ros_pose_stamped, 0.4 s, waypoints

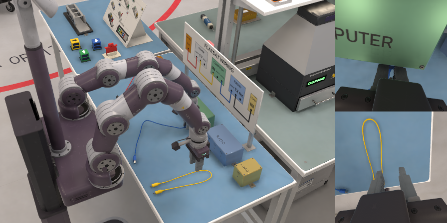R 409 -238 182, 1 0 -100, 2 -100 0, 32. L 561 98 38, -5 -1 -100, 1 -100 0, 15. Base. Camera -144 -1071 1349, 34 66 -67, 90 -44 1
right_pose: {position: {x: 0.4089, y: -0.2379, z: 0.1817}, orientation: {x: -1.000, y: -0.009, z: -0.004, w: 0.000}}
right_gripper: {position: 0.0318}
left_pose: {position: {x: 0.5615, y: 0.0984, z: 0.0383}, orientation: {x: 1.000, y: 0.007, z: -0.025, w: 0.003}}
left_gripper: {position: 0.0148}
base: {forward: 0.0000, left: 0.0000, turn_left: 0.000}

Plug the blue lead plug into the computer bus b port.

right_pose: {position: {x: 0.4090, y: -0.2372, z: 0.1818}, orientation: {x: -1.000, y: -0.009, z: -0.005, w: 0.006}}
left_pose: {position: {x: 0.5651, y: 0.1031, z: 0.0438}, orientation: {x: 1.000, y: 0.009, z: -0.018, w: 0.000}}
left_gripper: {position: 0.0005}
base: {forward: -0.0004, left: -0.0004, turn_left: 0.000}
